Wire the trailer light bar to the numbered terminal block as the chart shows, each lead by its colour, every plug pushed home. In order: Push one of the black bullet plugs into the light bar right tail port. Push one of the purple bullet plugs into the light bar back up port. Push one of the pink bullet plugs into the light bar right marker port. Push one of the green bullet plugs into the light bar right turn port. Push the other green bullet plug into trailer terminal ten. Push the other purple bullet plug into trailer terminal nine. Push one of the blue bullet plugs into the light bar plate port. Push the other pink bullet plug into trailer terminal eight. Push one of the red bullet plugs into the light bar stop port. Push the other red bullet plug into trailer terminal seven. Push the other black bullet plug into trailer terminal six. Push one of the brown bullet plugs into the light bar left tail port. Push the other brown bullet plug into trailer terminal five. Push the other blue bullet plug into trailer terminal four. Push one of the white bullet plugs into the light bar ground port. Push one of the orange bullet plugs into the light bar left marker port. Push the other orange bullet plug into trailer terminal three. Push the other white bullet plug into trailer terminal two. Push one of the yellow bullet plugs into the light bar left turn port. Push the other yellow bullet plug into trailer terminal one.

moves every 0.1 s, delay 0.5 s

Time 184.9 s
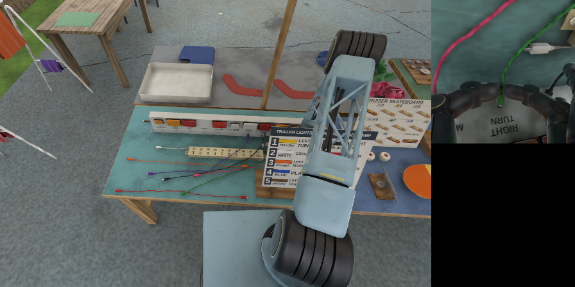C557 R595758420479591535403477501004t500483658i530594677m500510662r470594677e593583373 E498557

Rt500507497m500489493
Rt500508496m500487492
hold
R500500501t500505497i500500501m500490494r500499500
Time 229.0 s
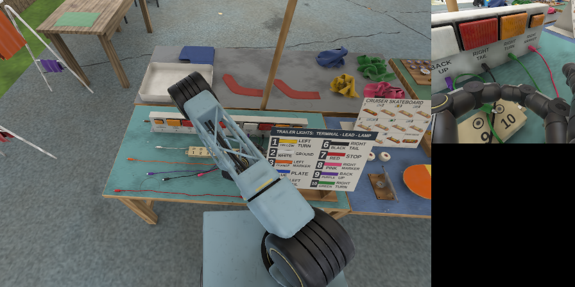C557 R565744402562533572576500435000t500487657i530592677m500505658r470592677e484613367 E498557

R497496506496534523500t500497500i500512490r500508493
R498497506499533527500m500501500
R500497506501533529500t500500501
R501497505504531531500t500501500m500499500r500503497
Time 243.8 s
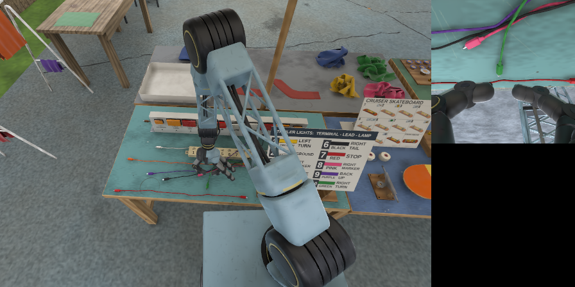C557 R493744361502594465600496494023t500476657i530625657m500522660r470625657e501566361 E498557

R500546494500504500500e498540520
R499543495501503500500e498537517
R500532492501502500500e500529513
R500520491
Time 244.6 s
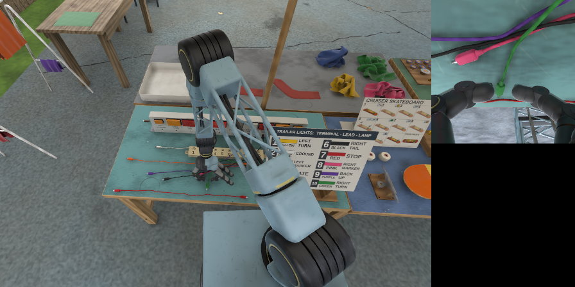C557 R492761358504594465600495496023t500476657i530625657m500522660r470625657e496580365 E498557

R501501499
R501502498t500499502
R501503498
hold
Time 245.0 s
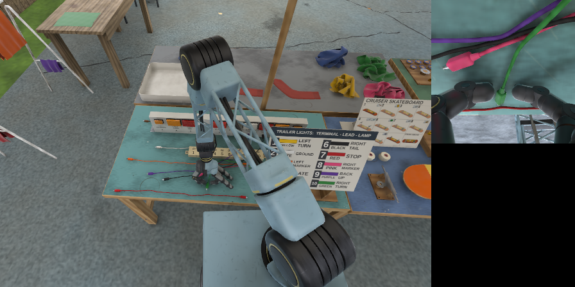C557 R492764356503594466600495495022t500476657i530625657m500522660r470625657e496585367 E498557

R501503498
Rt500500502m500498500
Rt500504501m500495500
hold
Rm500495500
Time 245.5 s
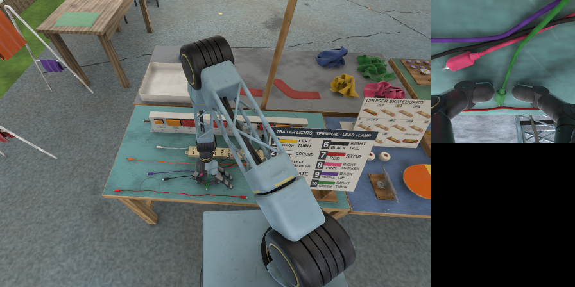C557 R492765356503594466600495495022t500476657i530625657m500522660r470625657e496584367 E498557

Rt500502501m500495500
Rt500502501m500495500
R502503498t500502501m500495500
Rt500498501m500499500
Rt500502499i500497503m500495497r500497503
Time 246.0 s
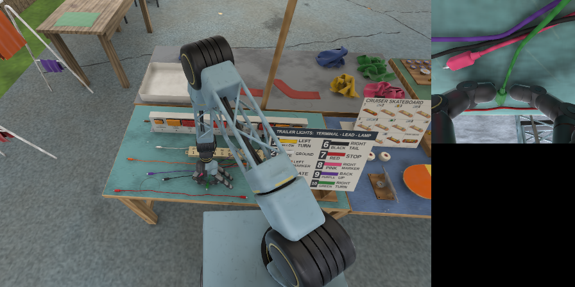C557 R492765356503594466600495495015t500479657i530625656m500518660r470625657e496584367 E498557

Rt500505498i500493506m500490494r500493506
Rt500508497m500487492r500493506
R500503499t500508497i500493506m500488494r500492506
Rt500507498i500493506r500492506
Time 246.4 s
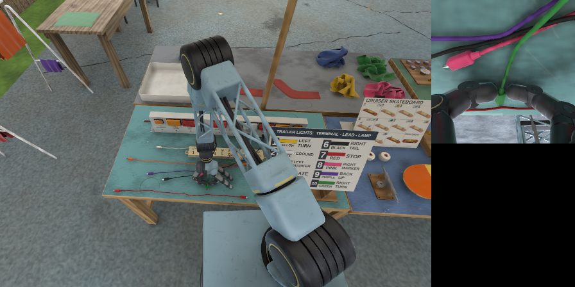C557 R492765356503594466600495495009t500481657i530625657m500514660r470625657e496584367 E498557

Rt500507498r500492506
Rt500507498m500490496r500492505
Rt500507498i500493506r500492505
R500500500500500500500t500508498m500489495r500492505
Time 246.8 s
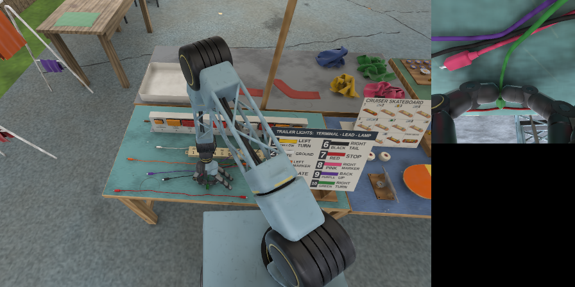C557 R492765356504594466600494495001t500483655i530624658m500507656r470619662e495585367 E498557

Ri500493506m500489494r500492505
Rt500508497i500492507m500488494r500493504
Rt500508496i500491507m500487493r500496502
R500500500500500500500i500490508
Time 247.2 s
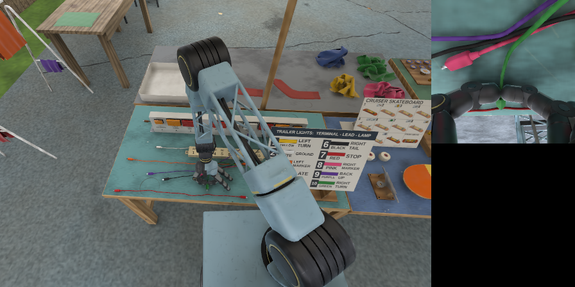C557 R492765356504594466600494495000t500484655i530623659m500507657r470609669e494585366 E498557

Rt500509496i500491507r500498500
hold
Ri500490507r500497501
hold
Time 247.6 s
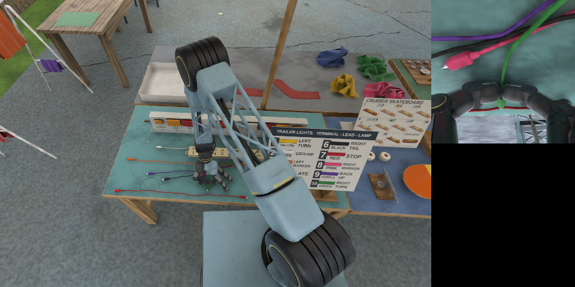C557 R492765356505594467600493495000t500485657i530620661m500507658r470600674e493584366 E498557

R500501500t500507496i500492505m500489493r500501500
Rt500500498i500499500m500499497r500513493
Rt500493501i500503497m500511500r500521488
Rt500490502i500505496m500515501r500520487
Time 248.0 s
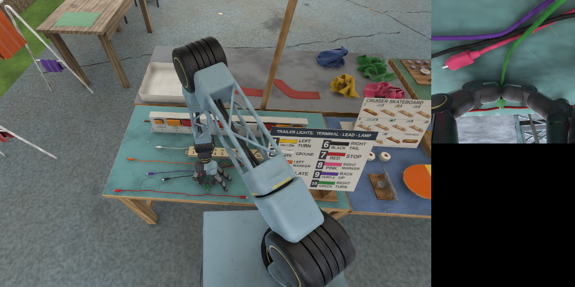C557 R492764356506594467600492495000t500486657i530617664m500507659r470597675e492584365 E498557

Rt500490502i500506495m500515502r500515489
Rt500490502i500506495m500508501r500506495
Rt500492502m500502501r500509492
Rt500493502r500505496
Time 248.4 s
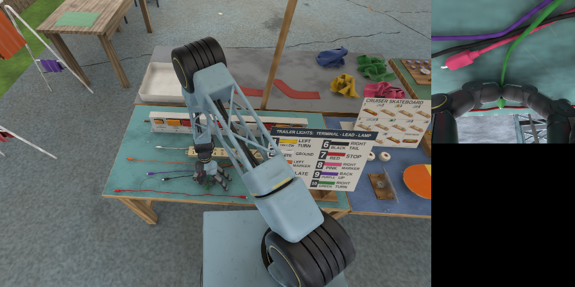C557 R492764356506594467600492495000t500485657i530617663m500508659r470603672e491584364 E498557

Rt500494502m500499500r500505496
hold
hold
hold
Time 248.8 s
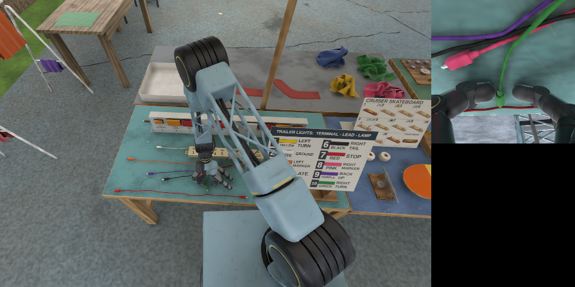C557 R492764356505594467600493495022t500477657i530623658m500523660r470619662e493584365 E498557

R500500499499500501500t500498503
R500500498
R499500494499500501500t500499503
R497501490t500500502
R497501491
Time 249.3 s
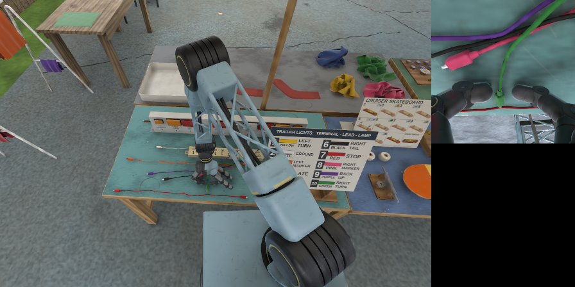C557 R492764356505594467600493495025t500474657i530625657m500522660r470623658e494584366 E498557

Rt500500502
hold
Rt500500501
hold
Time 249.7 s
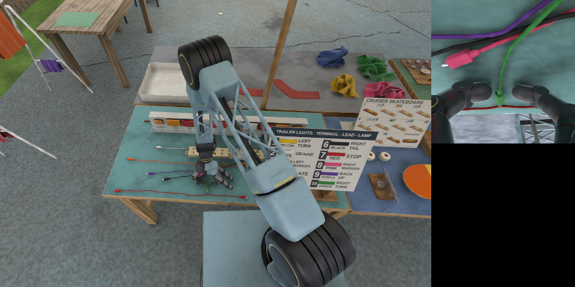C557 R492764355503594466600495495025t500473658i530625657m500522660r470623658e495584366 E498557

hold
R501502499
R501503499
Rt500500501
Rt500503500m500497500
Rt500504500m500495500
Rm500495500
Rt500503500m500495500
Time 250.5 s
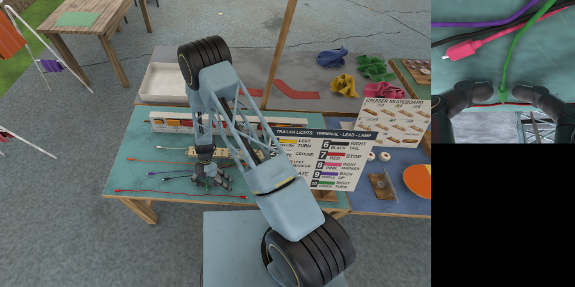C557 R491764353503594466600495495023t500475658i530625657m500522660r470623658e495584366 E498557

Rt500503501m500495500
Rm500495500
Rt500503501m500495500
Rt500499501m500499500
R502503500t500502499i500498502m500495497r500500499
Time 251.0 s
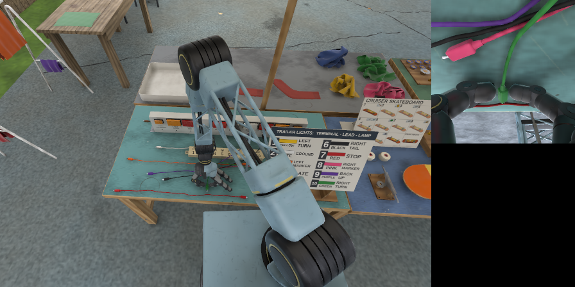C557 R491764353503594466600495495015t500479657i530625657m500518660r470623658e495584366 E498557

Rt500505497i500493506m500490494r500496503
Rt500508496m500486491r500493506
R501503500i500493506m500487493r500493505
Rt500509496i500492506r500494504
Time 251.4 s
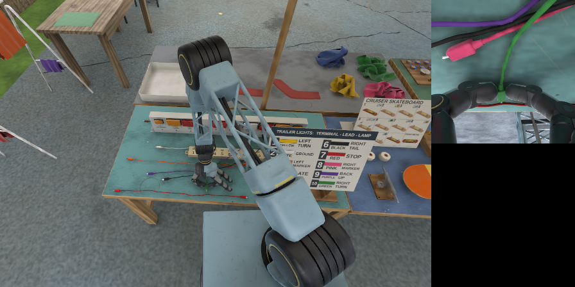C557 R491764353503594466600495495009t500481658i530625657m500513661r470623658e495584366 E498557

Rr500495503
Ri500492506r500492505
Rr500492505
Ri500492506r500492505
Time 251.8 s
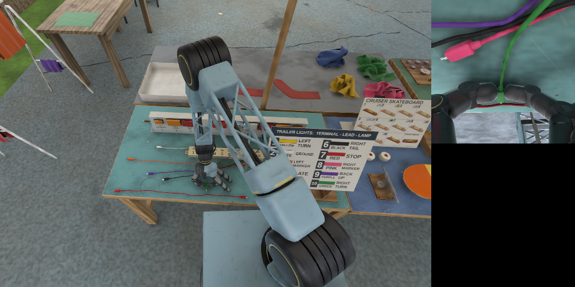C557 R491765353503594466600495495006t500481657i530623659m500511658r470615665e495584366 E498557

hold
hold
R501488500501500502500r500498501
R501475501503501502500
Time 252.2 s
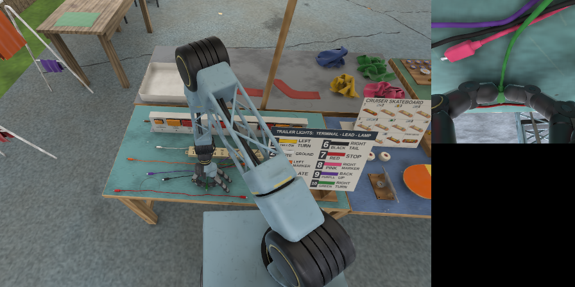C557 R491765353504594466600494495006t500481656i530621660m500511658r470607670e493584366 E498557

R502459506508504503500t500507497i500492506m500489495r500498501
R504452511514507502500t500504499i500492505m500494498r500498501
R506447517519510502500i500492505m500495499
R507448519523511501500t500504498i500492505m500494498
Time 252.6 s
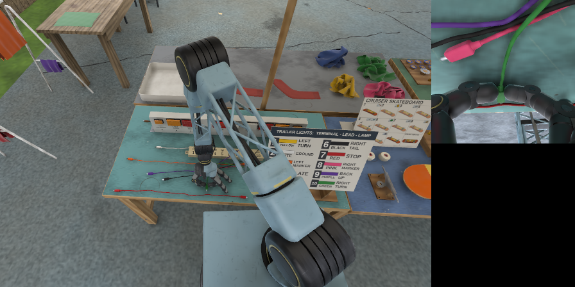C557 R491764353504594466600494495006t500481656i530620660m500511658r470601674e493584365 E498557

R510449521526512500500t500505497i500492505m500492496
R515449525530513497500t500506497i500492504m500490495r500499500
R519449530533514495500t500507496i500492504m500489494
R522451533534514492500t500508496i500494503m500488493r500499500e472473453
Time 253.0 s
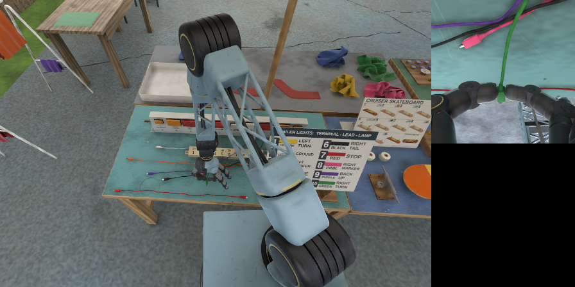C557 R492748356500598480599498488007t500481657i530609668m500512659r470599675e498568360 E498557

R525456533534513489500t500509495m500487492r500498501e465487460
R530459535534513486500r500497501e460500468
R535461536534514483500t500510495m500486493e455513476
R541465536532515481500
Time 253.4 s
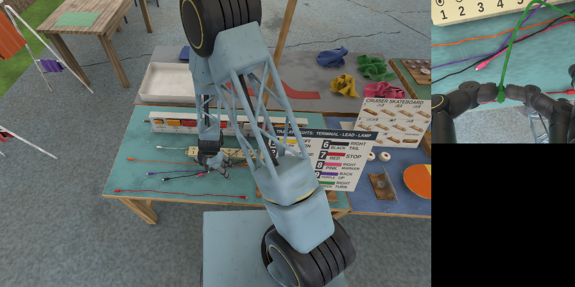C557 R497728367500598517596505472007t500481657i530599674m500511660r470598675e503547347 E498557

R547472534529517480500
R555481531524518482500
R561488528518518485500
R565494524511512491500e495530527
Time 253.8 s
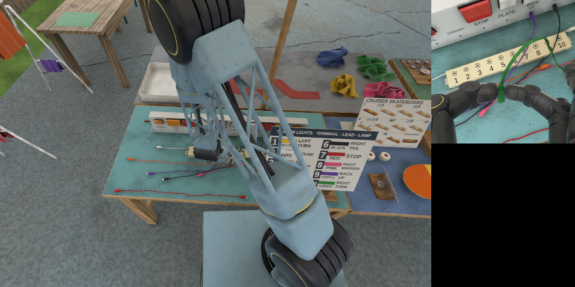C557 R508709381519580557590508458006t500482657i530595676m500511659r470595676e494539332 E498557

R568498522e512521531
R569506519
R566515517m500484491
R553532511
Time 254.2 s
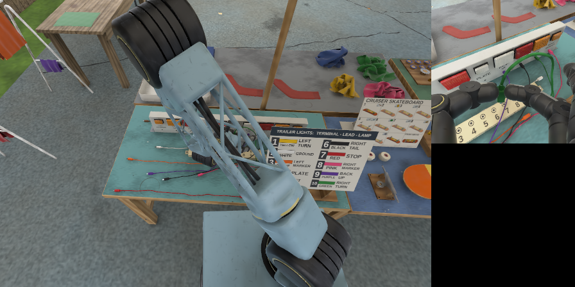C557 R529698395550549572581505441006t500482657i530595676m500511660r470594676e480549330 E498557

R537547505
R519558499e497567536
R507561497
R497563494
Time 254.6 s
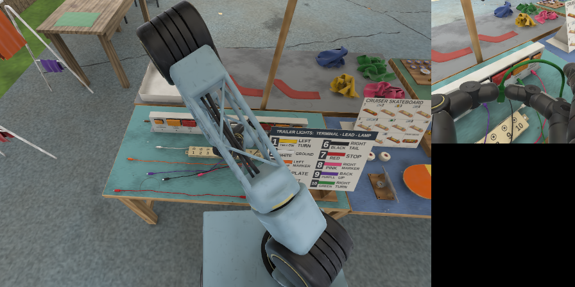C557 R555698403557541571576505435006t500482657i530595676m500512660r470595676e484557343 E498557

R490564492500500500500
R488559493t500508496i500499500m500486492e486561508
R491548495t500509496m500485492
R496531498t500508496m500486492
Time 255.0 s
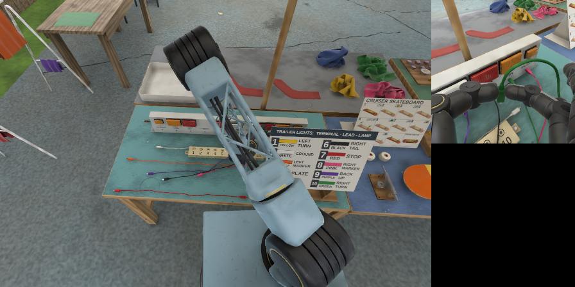C557 R568716405557541571576505436006t500482657i530595676m500512660r470595676e489576359 E498557

R499515499t500509496m500485492
R500504500t500508496m500486492
Rt500505498m500490495r500499500
Rt500504498m500492496
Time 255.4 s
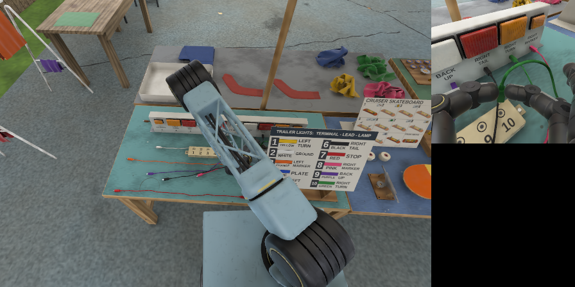C557 R565741402558540571576505436006t500482657i530594677m500512660r470595676e484603366 E498557

hold
Rr500501500
R500501500501500498500
R500503500503501494500
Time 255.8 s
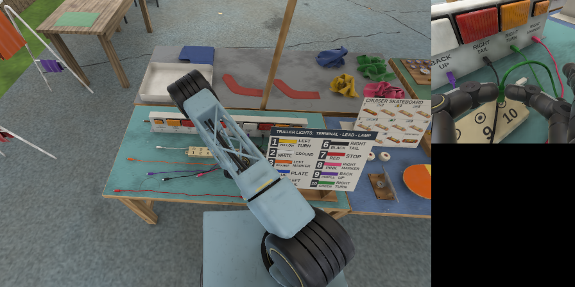C557 R565747402557540571576505436006t500482657i530594676m500512660r470594676e483611367 E498557

R500504500505501491500
R499504500506501489500t500505498i500501500m500491495
R500503499506501491500
R500503499t500506497m500489494
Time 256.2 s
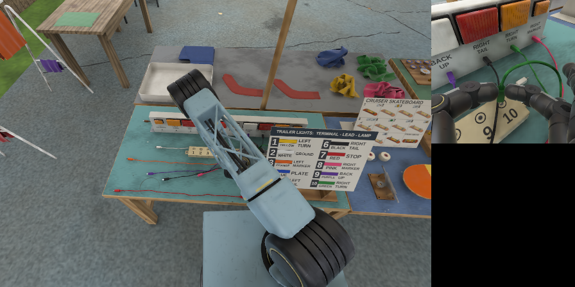C557 R565746402557541571576505436006t500482657i530594676m500512660r470594676e484611367 E498557

R500502500t500506498i500499500m500490495
R500502500t500505498m500492496
R500502500
R500503500
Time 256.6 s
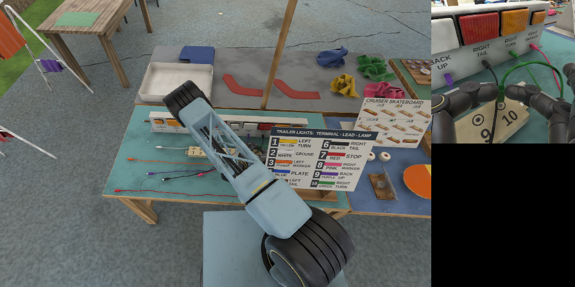C557 R565748402563529573576499435006t500482657i530594676m500512660r470594676e479620364 E498557

Ri500501500
R501502500
R500502500
R500503500
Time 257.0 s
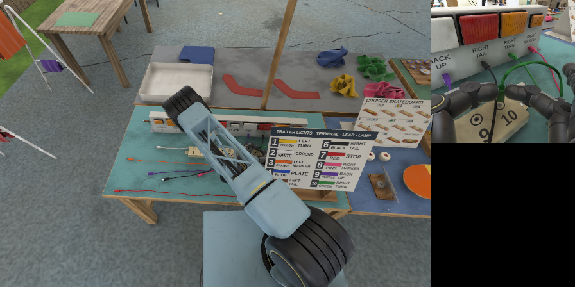C557 R565749402563526573576499435006t500482658i530594676m500512661r470594676e477624363 E498557

R500503500
hold
R500502500
R500503500
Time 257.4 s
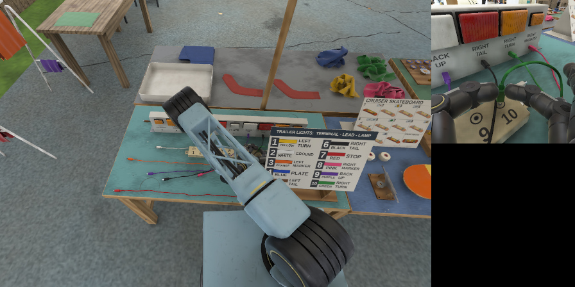C557 R565749402563526573576499435006t500482658i530595676m500512661r470594676e477625364 E498557

R500503500
R501503500t500506498m500490495
R501503500t500507497m500489494
R500503500m500487493
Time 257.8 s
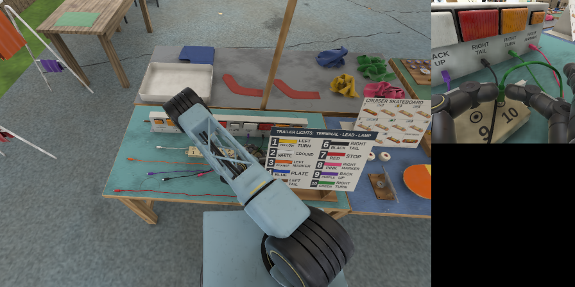C557 R565750402563526573576499435007t500482658i530595676m500512661r470594676e478626364 E498557

R500504500t500508496m500486492
Rt500509495m500484491
hold
Rm500484491
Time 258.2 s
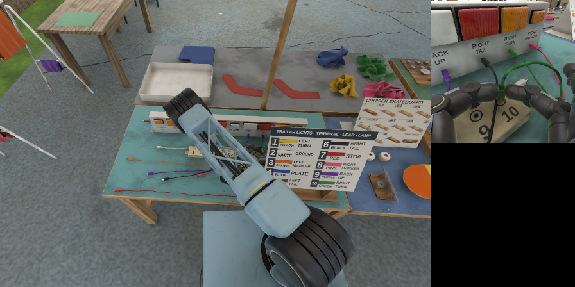C557 R565751403563526573576499435006t500482658i530595676m500512661r470594676e478627364 E498557

hold
hold
R501503500
hold
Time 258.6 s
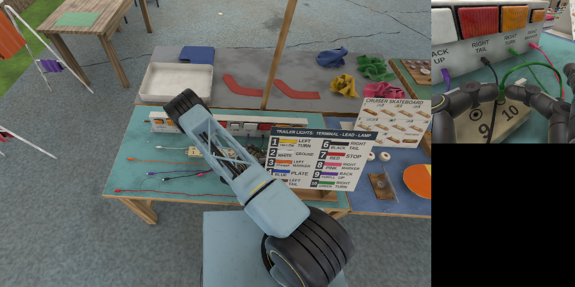C557 R565752402563526573576499435006t500482657i530595676m500512660r470594676e478627364 E498557

R501504500
hold
hold
R501504500
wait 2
R501504501
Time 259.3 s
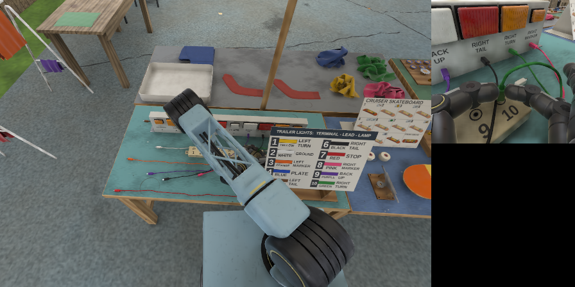C557 R565752402563525573576500435006t500482657i530595676m500512660r470594676e478627364 E498557

R500504503
R500504504
R501504505
hold
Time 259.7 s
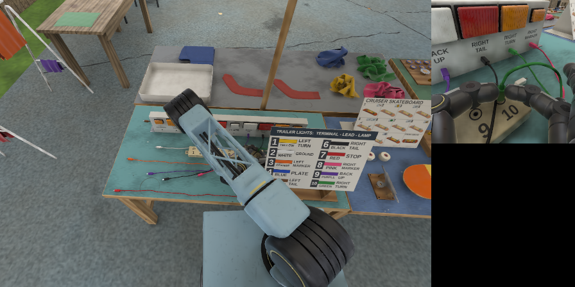C557 R565752402563526573576500435006t500482657i530595676m500512660r470594676e478627364 E498557

R502504503
R502504500
R502505498
R500504498
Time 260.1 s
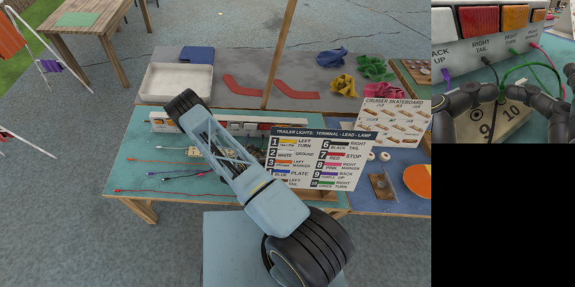C557 R565752403563526573576499435006t500483657i530595676m500512660r470594676e478627364 E498557

R498504499
R497504501
R497504502
R498504503
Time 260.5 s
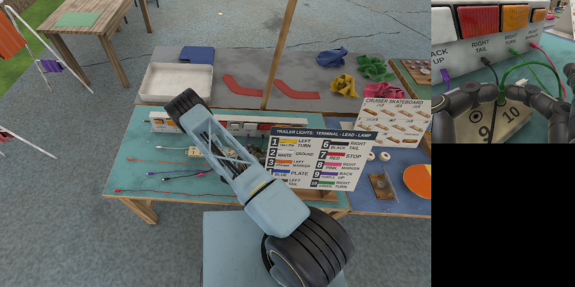C557 R565752403563526573576499435006t500482657i530595676m500511660r470594676e479627365 E498557

R500504502
R501504501
R501504501
R501504501
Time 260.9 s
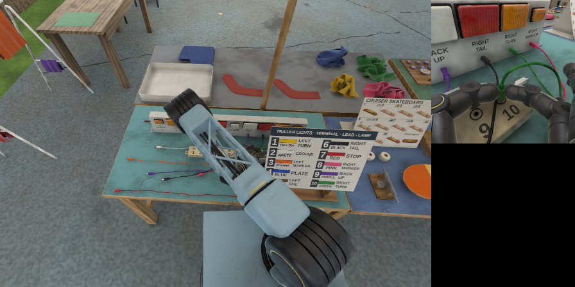C557 R564752403563526573576499435006t500482657i530595676m500511660r470594676e478628364 E498557

hold
R500504501
hold
hold
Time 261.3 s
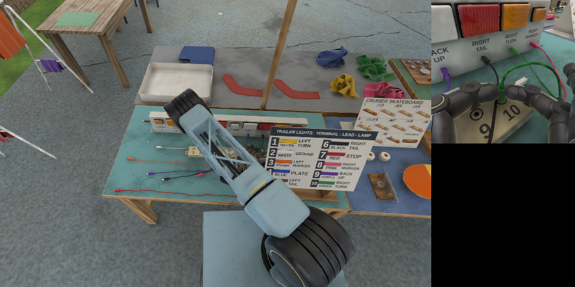C557 R565752403563526573576499435006t500482657i530595676m500511660r470594676e478628364 E498557

hold
R500499501t500508496i500502499m500486492r500502499
Rt500503498i500513493m500495496r500513493
Rt500496500i500524485m500506499r500521487
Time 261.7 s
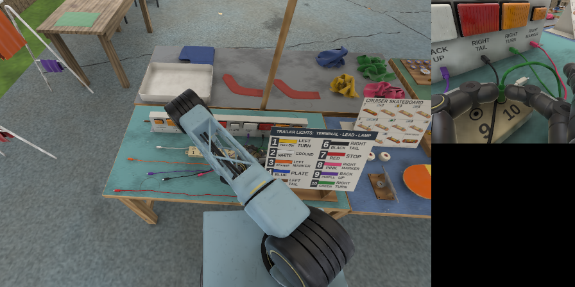C557 R565753403563526573576499435006t500482657i530595676m500511660r470594676e478628364 E498557

Rt500493501i500522486m500510500r500526483
Rt500493502i500516489m500510501r500522484
Rt500495501i500510493r500517486
Rt500498500i500506495m500503500r500511490
Rr500509492
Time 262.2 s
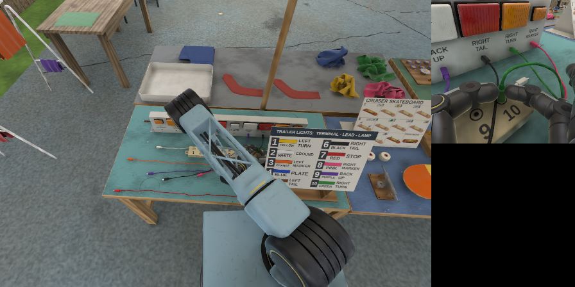C557 R565753403563526573576499435007t500482657i530602673m500512659r470601673e478628364 E498557

Rm500499500
Ri500503497r500504496
Ri500503497r500502498
Rr500502498
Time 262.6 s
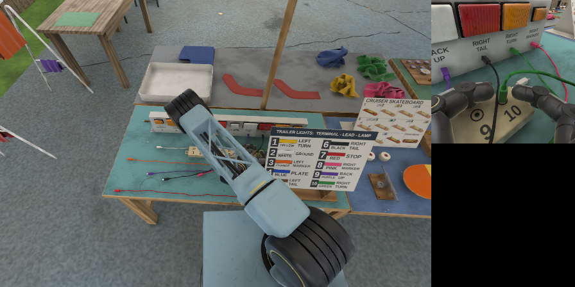C557 R565753403563526573576499435023t500476658i530624658m500522660r470624657e478628364 E498557

R500500499500500499500r500501499
R497498496500496500500
R493497492500491500500r500500499
R488495490500489500500r500500499
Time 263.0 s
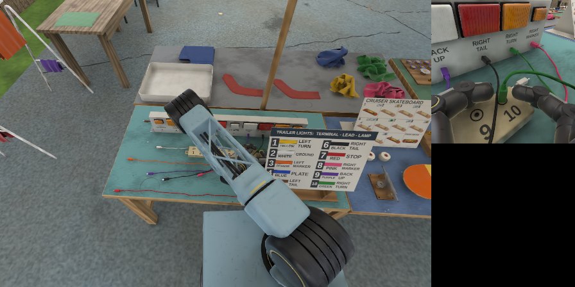C557 R565753403563526573576499435023t500475658i530623659m500522660r470629653e478628364 E498557

R484494490500490500500r500501499
R475492492r500502499
R466490494500499500500
R457485495500504499500r500499501e481472483
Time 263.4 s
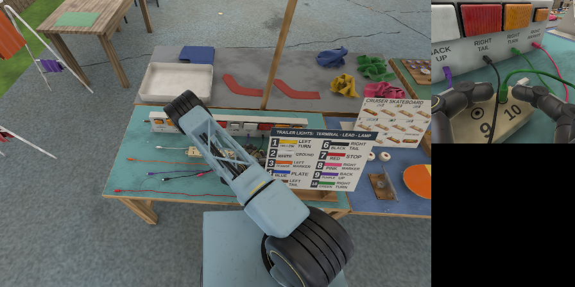C557 R564752403561525575578499438023t500475658i530622659m500522660r470628654e478629363 E498557

R453482496500506500500r500497502e481463482
R454483494500505502500
R456486492500502504500r500501499
R451489489499499508500r500503497
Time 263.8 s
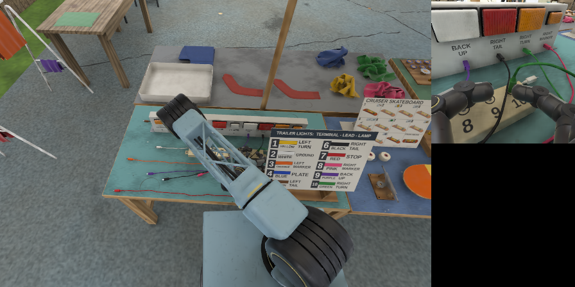C557 R556750399552526582585499447023t500475658i530622659m500522660r470628654e473629360 E498557

R442487486498497513500r500503497e489457481
R437486485494497519500r500504496e482445466
R435487485489498522500e478438453
R434490485484499523500e492434460
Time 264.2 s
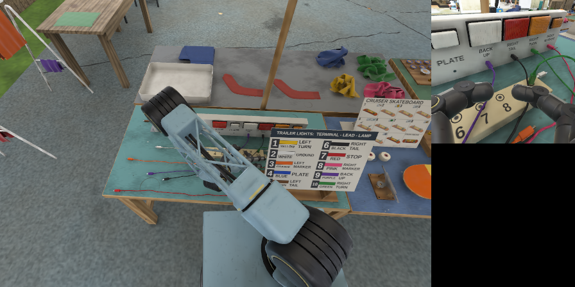C557 R538743397556526578581500442023t500475658i530622659m500522660r470621660e466616353 E498557

R433492484482498523500e513435481
R435495486481498523500
R435496487481498524500
R434497487479499527500
